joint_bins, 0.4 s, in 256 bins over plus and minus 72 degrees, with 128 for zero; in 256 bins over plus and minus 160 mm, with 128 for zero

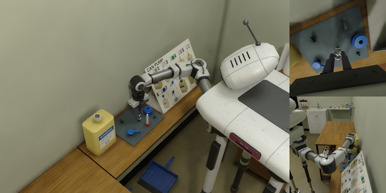R joints 35 98 -84 114 -80 93 -103, 649 167 79, 0 -1 -100, 5 -100 1, 22. Torso joints 527. Base. Camera -325 920 1377, 56 -46 -69, -64 -77 -1

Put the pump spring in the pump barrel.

112 139 138 112 140 137 131 45 128 128 128 128
